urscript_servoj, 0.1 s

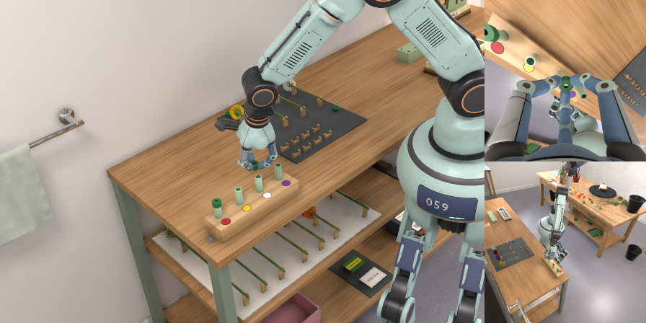R joints 56 28 106 -8 35 141, 233 -451 136, -9 -21 -97, -98 17 6, 17, tips 0 -15 146, 15 9 145, -16 9 146. Torso joints 273. Base. Camera 1223 197 1001, -67 -46 -59, -51 86 -10
servoj([0.9726, 0.4825, 1.8578, -0.1452, 0.6049, 2.4637])
rq_move(224)
set_thumb([0.000, -0.015, 0.146])
set_index([0.015, 0.009, 0.145])
set_middle([-0.016, 0.009, 0.146])
set_torso([0.273])
set_base([0.000, 0.000, 0.0000])

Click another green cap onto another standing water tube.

servoj([0.8937, 0.5396, 1.7536, -0.1933, 0.6437, 2.5712])
rq_move(250)
set_thumb([0.000, -0.004, 0.141])
set_index([0.002, 0.003, 0.139])
set_middle([-0.002, 0.001, 0.138])
set_base([0.000, 0.000, -0.0001])
